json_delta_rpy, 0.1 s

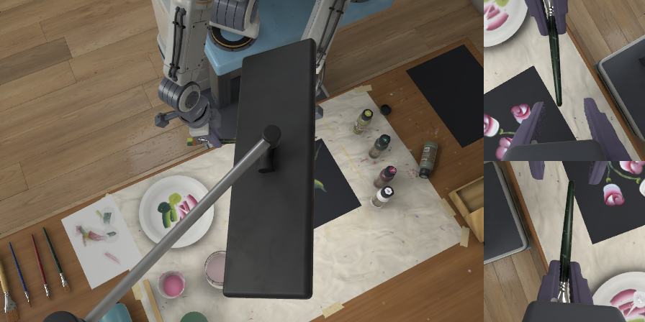R 526 -346 877, 12 25 -96, 90 -43 0, 10. L 564 -248 898, -11 -24 -97, -91 42 0, 45. Camera 955 -507 1903, -32 17 -93, 44 90 2

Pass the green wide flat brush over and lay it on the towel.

{"right": {"position": {"x": 1.4, "y": -21.6, "z": -0.6}, "rotation": {"roll": -0.3, "pitch": 0.2, "yaw": -1.2}, "grip": 0.00}, "left": {"position": {"x": 6.7, "y": 14.5, "z": 2.7}}}
